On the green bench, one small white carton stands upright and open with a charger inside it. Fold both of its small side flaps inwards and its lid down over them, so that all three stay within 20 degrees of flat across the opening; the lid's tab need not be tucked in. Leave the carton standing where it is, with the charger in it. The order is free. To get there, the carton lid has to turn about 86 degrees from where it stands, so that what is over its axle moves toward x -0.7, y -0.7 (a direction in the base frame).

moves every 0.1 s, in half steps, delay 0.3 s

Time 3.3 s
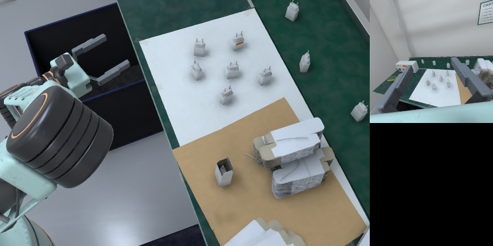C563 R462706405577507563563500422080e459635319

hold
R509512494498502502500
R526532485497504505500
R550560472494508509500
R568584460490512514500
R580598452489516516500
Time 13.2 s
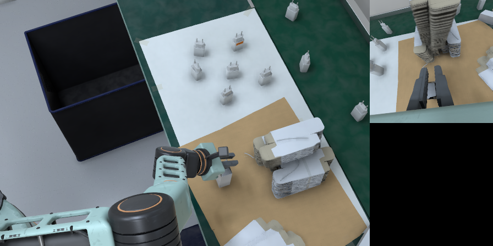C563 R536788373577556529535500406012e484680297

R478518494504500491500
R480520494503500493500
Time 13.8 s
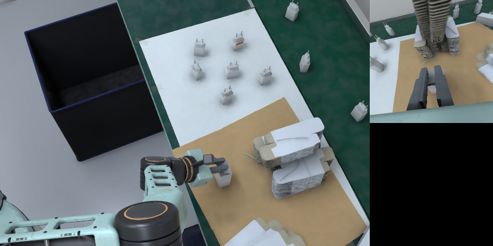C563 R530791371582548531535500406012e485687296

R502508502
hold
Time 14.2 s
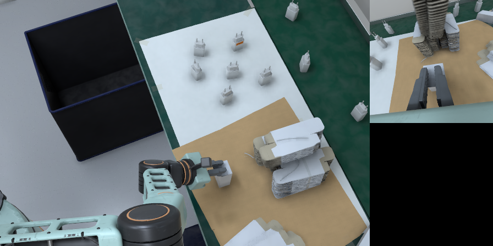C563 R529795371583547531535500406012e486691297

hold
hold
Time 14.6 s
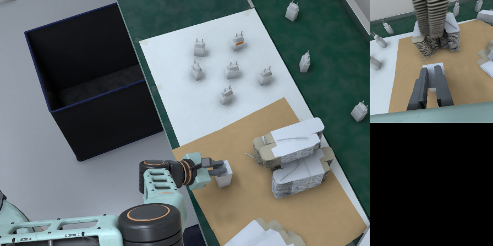C563 R530796371583547531535500406012e486691297

R491478498500500502500
R480456494499500504500e495450495
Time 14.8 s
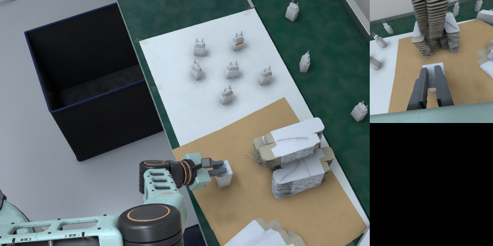C563 R529796371583547531535500406012e486691297

R469440490498500509540
R454426482496500511540
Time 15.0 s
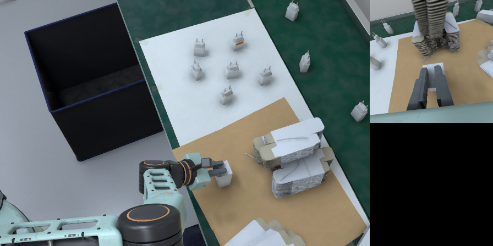C563 R529796371583547531535500406012e485691297

R443420478494500513540
R436418476494500513540
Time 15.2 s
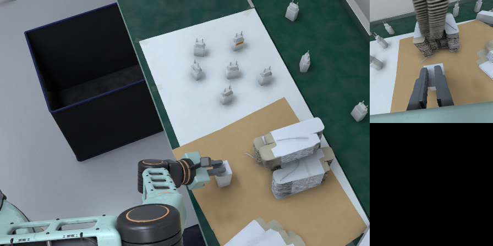C563 R528793371582548531535500406012e485688296

R438422475494500511537
R447436480
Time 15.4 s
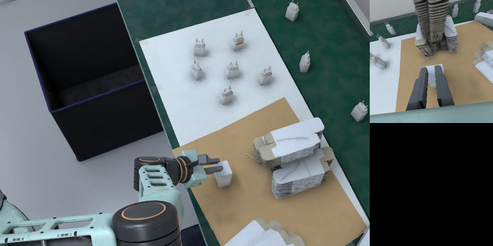C563 R525788370581551530535500406020e485682295

R460454483499500504500
R476474490
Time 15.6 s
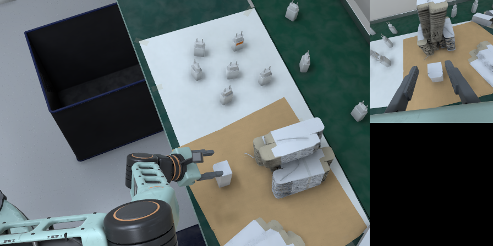C563 R520781368579554530535500406052e483674293

hold
hold
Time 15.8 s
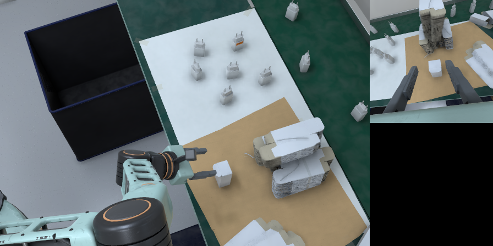C563 R515775366577557529535500406064e481667291

hold
hold
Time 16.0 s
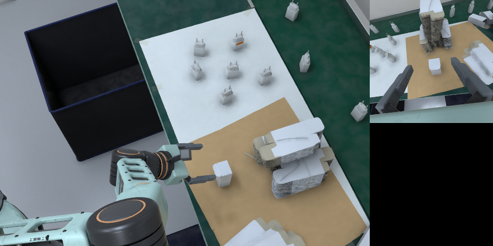C563 R513773365577557529535500406080e480664290

hold
hold
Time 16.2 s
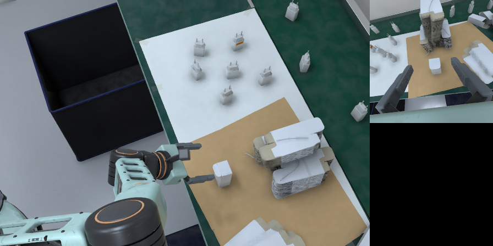C563 R512772365577557529535500406080e480663290

hold
hold
hold
R500500498
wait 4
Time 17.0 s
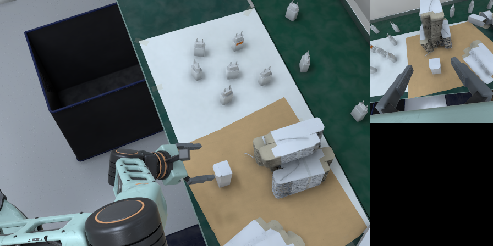C563 R512772364577557529535500406080e480663290

hold
R500498500
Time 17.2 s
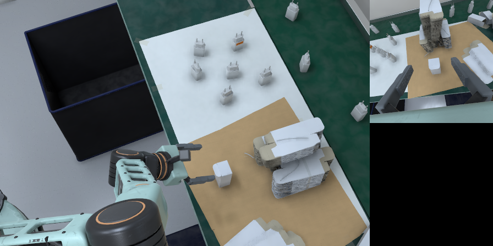C563 R513772364577557529535500406080e480663290

R502500498
hold
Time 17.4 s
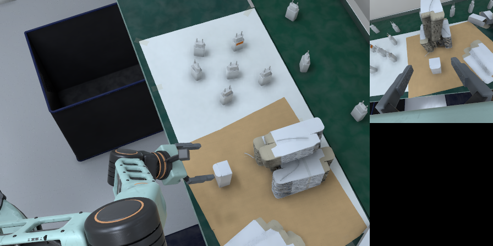C563 R512772365577557529535500406080e480663290

hold
hold
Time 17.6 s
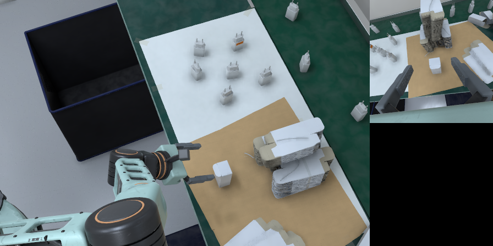C563 R512772365577557529535500406080e480663290

hold
hold
